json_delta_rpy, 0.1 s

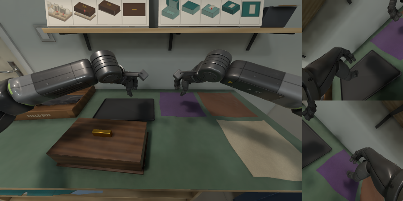R 620 -146 153, 25 1 -97, 94 23 24, 33, tips 15 23 124, 24 71 125, 6 71 125, -10 40 66, -21 39 59. L 610 92 156, 25 0 -97, -95 18 -25, 32, tips 15 -23 124, 24 -70 125, 6 -70 125, -10 -40 66, -21 -39 60. Base. Head 0 26. Camera 177 -1 411, 81 0 -59, 0 -100 0

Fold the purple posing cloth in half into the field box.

{"right": {"position": {"x": 0.2, "y": -0.2, "z": -0.3}}, "left": {"position": {"x": 0.4, "y": 0.0, "z": -0.2}}, "base": {"forward": -1.1, "left": -22.0, "turn_left": -0.1}}
